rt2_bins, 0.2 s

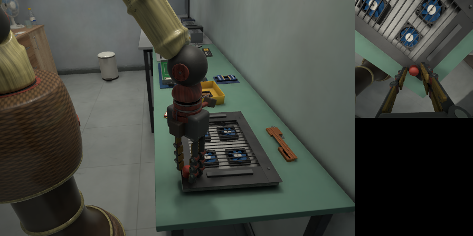R 406 -481 54, 0 0 -100, 30 -95 0, 42. Camera 164 -875 493, 41 75 -52, 87 -49 -3

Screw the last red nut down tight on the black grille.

0 129 128 142 128 128 129 175
